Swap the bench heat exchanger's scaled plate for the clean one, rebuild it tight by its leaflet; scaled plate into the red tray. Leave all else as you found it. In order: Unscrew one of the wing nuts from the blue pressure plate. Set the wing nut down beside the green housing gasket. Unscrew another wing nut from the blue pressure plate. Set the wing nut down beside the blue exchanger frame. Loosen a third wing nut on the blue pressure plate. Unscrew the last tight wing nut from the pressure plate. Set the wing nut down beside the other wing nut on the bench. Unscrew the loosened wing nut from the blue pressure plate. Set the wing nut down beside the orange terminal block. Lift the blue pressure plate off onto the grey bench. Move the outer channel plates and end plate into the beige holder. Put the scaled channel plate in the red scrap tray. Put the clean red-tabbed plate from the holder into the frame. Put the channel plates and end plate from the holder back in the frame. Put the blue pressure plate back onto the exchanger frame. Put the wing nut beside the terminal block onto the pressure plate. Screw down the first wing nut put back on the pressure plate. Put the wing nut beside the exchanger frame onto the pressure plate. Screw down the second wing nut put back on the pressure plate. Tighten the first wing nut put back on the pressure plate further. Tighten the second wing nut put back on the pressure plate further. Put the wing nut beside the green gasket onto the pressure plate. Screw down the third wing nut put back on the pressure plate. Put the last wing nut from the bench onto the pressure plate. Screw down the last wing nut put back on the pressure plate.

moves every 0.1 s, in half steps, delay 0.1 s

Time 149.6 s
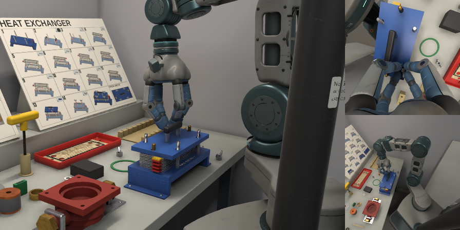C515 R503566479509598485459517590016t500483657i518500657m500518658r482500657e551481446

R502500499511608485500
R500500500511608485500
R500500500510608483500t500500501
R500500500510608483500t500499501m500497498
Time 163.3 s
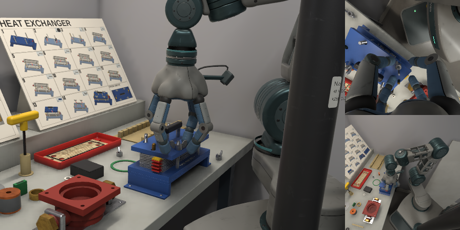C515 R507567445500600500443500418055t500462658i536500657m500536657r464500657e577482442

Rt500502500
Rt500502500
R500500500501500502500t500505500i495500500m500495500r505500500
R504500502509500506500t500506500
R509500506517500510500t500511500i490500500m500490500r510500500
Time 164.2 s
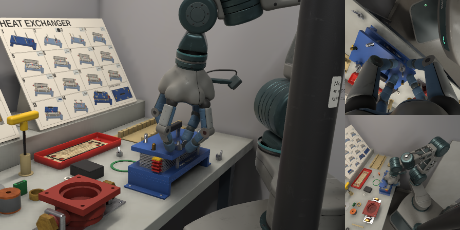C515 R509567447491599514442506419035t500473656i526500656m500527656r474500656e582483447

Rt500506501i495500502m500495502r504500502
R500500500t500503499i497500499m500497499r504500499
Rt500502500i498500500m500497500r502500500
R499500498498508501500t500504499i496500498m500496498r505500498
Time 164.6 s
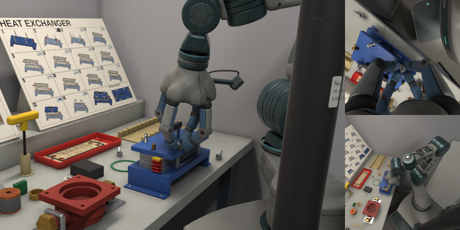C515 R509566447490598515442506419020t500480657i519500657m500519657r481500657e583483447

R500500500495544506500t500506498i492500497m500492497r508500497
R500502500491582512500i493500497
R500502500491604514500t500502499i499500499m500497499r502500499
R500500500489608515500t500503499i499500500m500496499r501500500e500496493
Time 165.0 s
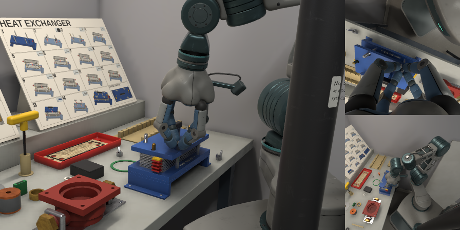C515 R509567447490599514415499447014t500483657i514500655m500516656r487500655e583483447

R500500500489608515500t500504499i498500500m500496498r503500499
R500500500490608517500t500505498i496500499m500494497r504500498
R500500500490608517500i496500498m500492496r505500497
R500500500490610517500t500503498i497500498m500494497r504500498
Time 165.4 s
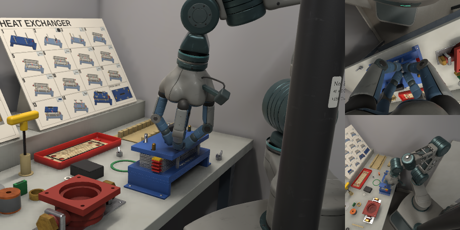C515 R509567447491598515403487523013t500484656i513500655m500516656r488500655e582482446

R500500500489610515500t500502499i498500499m500495498r502500499
R500500500489608515500i499500500m500496498
R500500500490608517500i499500499m500495497
R500500500490608517500t500503499i498500499m500494497
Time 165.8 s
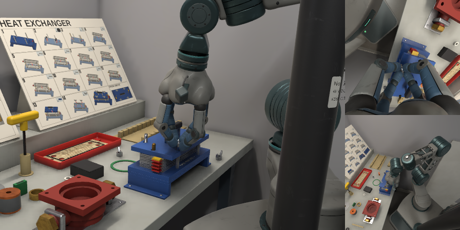C515 R508567447491599515450483585013t500484656i513500655m500516656r488500655e582482445

R500500500490608517500m500495497
R502500499490608517500
R502500499490610517500
R500500500487610517500t500502499i499500500m500497499r501500500
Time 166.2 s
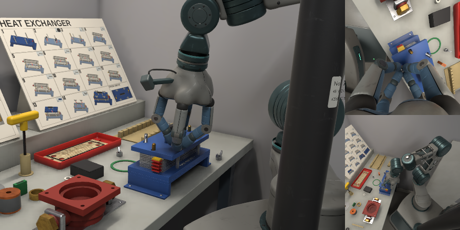C515 R508567447490598515527488596013t500484657i513500655m500516656r488500655e582482445

R500500500487608517500i499500499m500496498
R502500499489600515500m500497499
R502500499494566509500t500501499i500501500m500498499r500501500
Rm500497499
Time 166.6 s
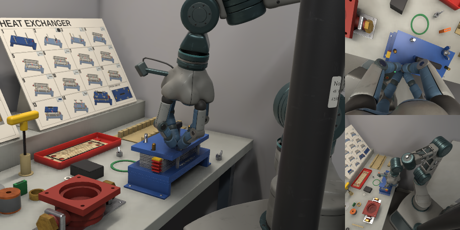C515 R509566447490599514585501553013t500484657i513500654m500516656r488500655e583481444

Rt500502499i499501500r502501499
Rt500504499i497500499m500494498r504501498
R500500500500496500500t500503499m500495498r503500498
R500496500503476498500t500501499i499500499m500499499r501500499
R500488500504460495500t500498500i502500500m500502500r499500500
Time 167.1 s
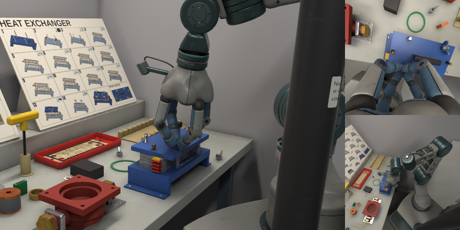C515 R509566447491599514587501549012t500484657i512500655m500515656r488500655e583481444

R502478499504468495500r499500500
R500470500502480496500t500497501i505500502m500503501r496500502
R499470506501452492500t500502500i500500501m500498500r500500501
R497472512502412486500t500505498i495500498m500493497r505500498
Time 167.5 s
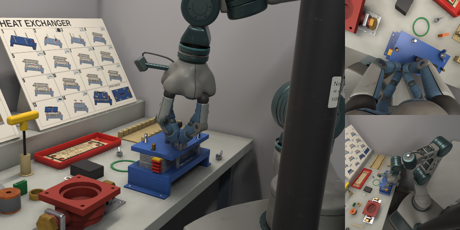C515 R509562447491599514574497567016t500482657i514500655m500517656r486500655e584482445

R495478521503390483500t500500501i502500502m500500502r497500502
R495484526501384482500m500502502r496500502
R494490529500384483500
R494494532499384486500m500502501
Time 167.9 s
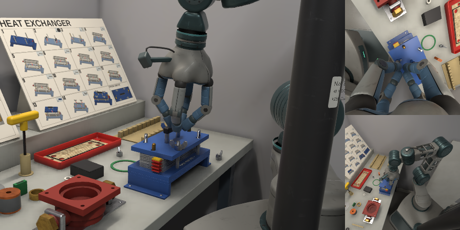C515 R508557450493599510511491599013t500483657i515500656m500516657r485500657e583482443

R495496534499384488500
R495498534497384490500
R494498532497384490500
R494500532497384492500
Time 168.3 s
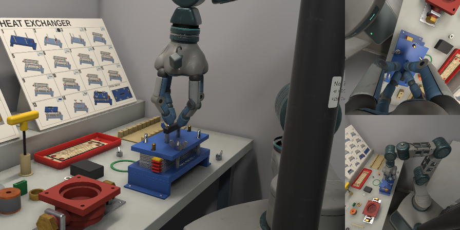C515 R507556457497600504433495574016t500482658i517500657m500517657r483500657e579481441

R494500532495384494500
R495500534494384495500
R494500532493384498500
R494500532492384499500
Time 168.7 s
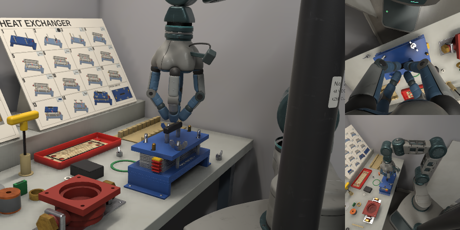C515 R506556464501600499400501499016t500482658i517500657m500517658r483500657e573480441

R495502531490384500500
R494504532491384502500
R495504534490384503500
R495504531488384504500
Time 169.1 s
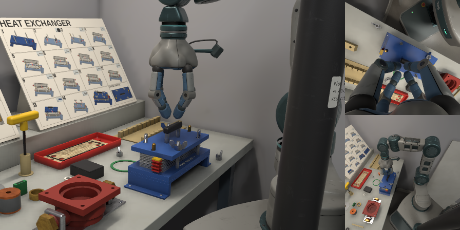C515 R504557470504600494434498425016t500482658i517500657m500517658r483500657e566481445

R495508531488384507500e475514531
R494514529486384508500
R497520522485386511500
R495526516485394511500
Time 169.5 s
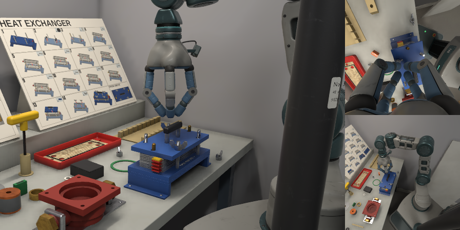C515 R503558477508599489513488402016t500482658i517500657m500517658r483500657e560483451

R499534508490432507500
R502540503497474502500
R502528499
hold
